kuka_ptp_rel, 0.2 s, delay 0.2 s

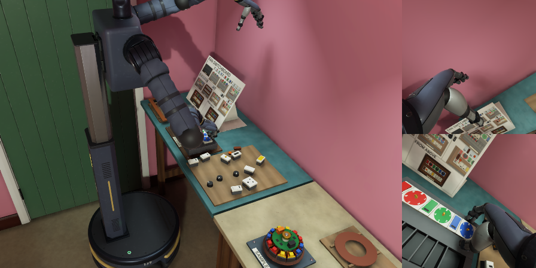R joints 21 44 -75 115 -7 -64 82, 383 -131 858, 3 6 -100, 100 5 4, 51, tips 15 13 124, 24 79 125, 6 79 125, -10 41 64, -22 40 57. L joints 103 1 -69 68 60 -98 61, 607 -65 1372, 0 0 -100, -100 0 0, 96, tips 15 12 123, 21 -106 124, 4 -106 125, -13 -107 122, -28 -104 102. Torso joints 860. Base. Camera -242 -1384 1853, 35 74 -57, 91 -41 3

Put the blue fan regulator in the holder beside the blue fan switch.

R: PTP_REL {A1 0.53, A2 0.23, A3 0.36, A4 1.76, A5 1.23, A6 -2.17, A7 -0.95}
R: GRIP(50.8)
R: SET_thumb({thumb_x 0.0, thumb_y 1.3, thumb_z -0.2})
L: PTP_REL {A1 0.01, A2 0.02, A3 0.01, A4 0.07, A5 0.01, A6 -0.03, A7 0.03}
